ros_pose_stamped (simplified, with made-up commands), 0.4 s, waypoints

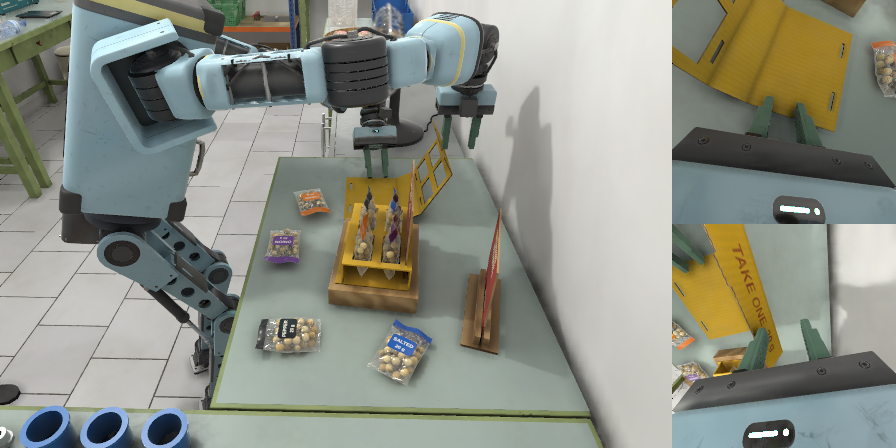R 609 -352 171, 2 -1 -100, 90 -43 2, 46. L 514 -170 18, -22 -68 -70, -95 30 0, 30. Base. Camera 28 -1054 605, 31 74 -60, 92 -39 -1
right_pose: {position: {x: 0.6088, y: -0.3523, z: 0.1710}, orientation: {x: 0.846, y: 0.533, z: 0.006, w: 0.008}}
right_gripper: {position: 0.0455}
left_pose: {position: {x: 0.5136, y: -0.1697, z: 0.0180}, orientation: {x: 0.545, y: -0.745, z: 0.227, w: 0.311}}
left_gripper: {position: 0.0302}
base: {forward: 0.0000, left: 0.0000, turn_left: 0.000}

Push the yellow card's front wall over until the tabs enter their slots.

right_pose: {position: {x: 0.5443, y: -0.3252, z: 0.1810}, orientation: {x: 0.844, y: 0.535, z: 0.014, w: 0.026}}
right_gripper: {position: 0.0457}
left_pose: {position: {x: 0.5131, y: -0.1693, z: 0.0080}, orientation: {x: 0.548, y: -0.746, z: 0.221, w: 0.306}}
left_gripper: {position: 0.0303}
base: {forward: -0.0002, left: 0.0001, turn_left: 0.000}
